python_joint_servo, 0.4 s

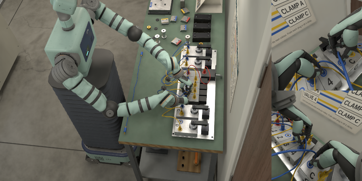R joints 38 19 -19 67 59 -67 30, 586 -137 86, -6 31 -95, 98 20 0, 0, tips 14 30 104, 14 45 104, 6 38 53. L joints 60 2 -47 40 48 -49 59, 601 -64 85, -4 -31 -95, -99 12 0, 0, tips 14 -31 104, 14 -48 105, 5 -37 56. Torso joints 383. Base. Camera 687 -1132 1615, -20 56 -80, 98 16 -13
right.servo_j([0.658, 0.338, -0.332, 1.173, 1.033, -1.161, 0.515])
right.gripper.move(0.000)
right.move_thumb(0.014, 0.030, 0.104)
right.move_index(0.014, 0.045, 0.104)
right.move_middle(0.006, 0.038, 0.053)
left.servo_j([1.047, 0.037, -0.827, 0.694, 0.833, -0.862, 1.022])
left.gripper.move(0.000)
left.move_thumb(0.014, -0.031, 0.104)
left.move_index(0.014, -0.048, 0.105)
left.move_middle(0.005, -0.037, 0.056)
torso.move(0.383)
base.move(0.000, 0.000, 0.000)

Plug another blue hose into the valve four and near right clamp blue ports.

right.servo_j([0.656, 0.349, -0.330, 1.216, 1.033, -1.203, 0.551])
right.move_thumb(0.013, 0.029, 0.103)
right.move_index(0.013, 0.049, 0.104)
right.move_middle(0.006, 0.037, 0.059)
left.servo_j([1.041, 0.056, -0.818, 0.754, 0.831, -0.915, 1.057])
left.move_thumb(0.013, -0.028, 0.104)
left.move_index(0.013, -0.052, 0.105)
left.move_middle(0.005, -0.037, 0.058)
